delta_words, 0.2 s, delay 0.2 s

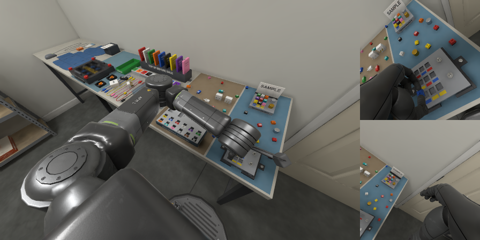R 326 42 137, 0 100 0, 60 0 80, 96, tips 15 -12 123, 21 106 124, 4 106 125, -13 107 122, -28 104 102. L 172 462 197, -9 99 -13, -55 -16 -82, 3, tips 18 -33 107, 19 -59 108, 6 -44 67, -10 -41 59, -22 -41 54. Base. Head 37 46. Camera 501, -5 77 63, 100 7 0

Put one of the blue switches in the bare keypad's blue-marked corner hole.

R away 1 tipaway 0 L down 14 near 2 tipaway 0 close 3t500498499i500503499m500500501r500500500l500500500 B500500500
